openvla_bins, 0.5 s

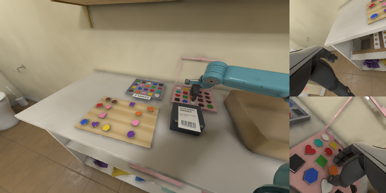R 284 -1 567, 1 78 63, 33 -60 73, 36, tips 15 21 124, 24 72 125, 6 73 126. L -446 220 199, 0 79 62, 41 56 -72, 96, tips 15 12 123, 21 -106 124, 4 -106 125. Base. Head -24 38. Camera 379, 0 -79 -62

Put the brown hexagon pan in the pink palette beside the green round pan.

116 117 120 128 126 126 100 128 128 128 128 128 128 128 128 128 128 128 128 128 128 128 255 128 128 128 128 128 128 128 128 128 128 128 128 128 128
